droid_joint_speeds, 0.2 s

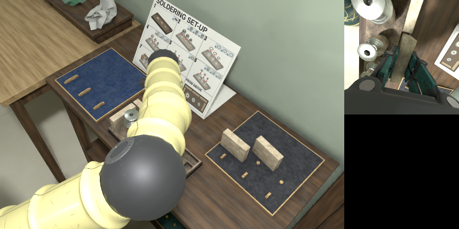R joints 144 39 28 109 -55 -62 -41, 697 -289 133, 0 0 -100, 98 -18 0, 24. Torso joints 505. Camera 199 -687 977, 49 36 -79, 60 -80 0

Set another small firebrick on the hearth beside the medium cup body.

[-0.09, -0.03, -0.05, 0.05, -0.07, 0.15, 0.06, 0.89, 0.000]
